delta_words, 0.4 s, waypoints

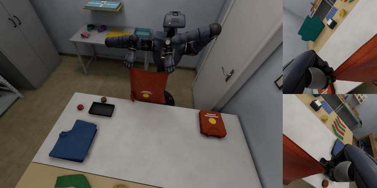R -75 700 842, -14 99 2, -17 0 -99, 0, tips 14 45 124, 23 53 126, 4 45 123, -13 47 121, -28 49 109. L 224 701 792, 25 97 -5, 17 0 99, 0, tips 15 -40 125, 21 -51 126, 3 -47 125, -12 -47 122, -28 -49 109. Base. Camera 1908, 1 78 63, 100 -2 0

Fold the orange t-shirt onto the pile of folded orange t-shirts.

R right 10 down 19 near 14 tipaway 0t505532482i496477489m501495497r500500500l500500500 L right 10 down 18 near 15 tipaway 0t505465482i498521490m502508495r500500500l500500500 B500500500
